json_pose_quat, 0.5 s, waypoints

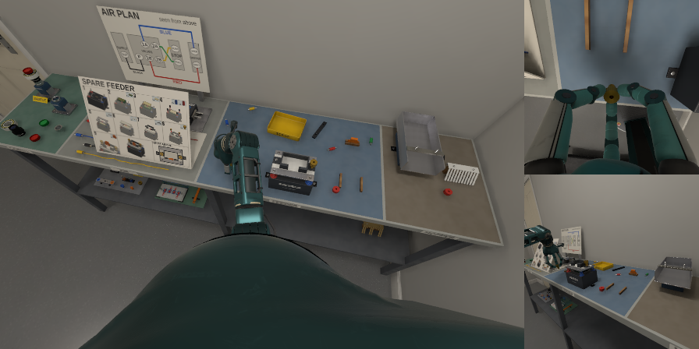R 602 23 951, 17 1 -99, -73 -67 -13, 20, tips 0 -19 152, 17 10 153, -15 9 152. Base. Camera 99 -10 1688, 51 -8 -86, -16 -99 0
{"arm": {"position": [0.602, 0.023, 0.951], "rotation": [0.039, -0.911, 0.402, -0.077], "gripper": 0.020, "thumb": [0.000, -0.019, 0.152], "index": [0.017, 0.010, 0.153], "middle": [-0.015, 0.009, 0.152]}, "base": [0.000, 0.000, 0.000]}

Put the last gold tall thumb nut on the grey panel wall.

{"arm": {"position": [0.592, -0.083, 1.031], "rotation": [0.036, -0.937, 0.294, -0.187], "gripper": 0.006, "thumb": [0.000, -0.013, 0.150], "index": [0.007, 0.004, 0.148], "middle": [-0.009, 0.006, 0.149]}}
